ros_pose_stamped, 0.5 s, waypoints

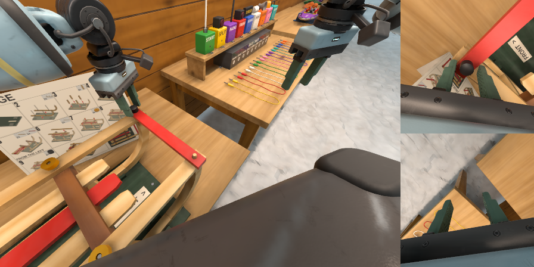R 420 -384 312, 0 0 -100, 0 100 0, 54. L 560 61 240, 0 0 -100, -87 50 1, 38. Base. Head -20 52. Camera 195 -26 514, 58 -21 -79, -34 -94 0
right_pose: {position: {x: 0.4200, y: -0.3843, z: 0.3116}, orientation: {x: -0.001, y: -1.000, z: 0.001, w: 0.001}}
right_gripper: {position: 0.0543}
left_pose: {position: {x: 0.5604, y: 0.0607, z: 0.2400}, orientation: {x: 0.502, y: -0.865, z: -0.002, w: 0.002}}
left_gripper: {position: 0.0379}
base: {forward: 0.0000, left: 0.0000, turn_left: 0.000}
head: {pan: -0.348, tilt: 0.908}

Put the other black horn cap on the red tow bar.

right_pose: {position: {x: 0.4199, y: -0.3843, z: 0.3117}, orientation: {x: -0.001, y: -1.000, z: 0.000, w: 0.000}}
left_pose: {position: {x: 0.5628, y: 0.1024, z: 0.2576}, orientation: {x: 0.501, y: -0.865, z: -0.002, w: 0.002}}
left_gripper: {position: 0.0499}
base: {forward: -0.0001, left: 0.0001, turn_left: 0.000}
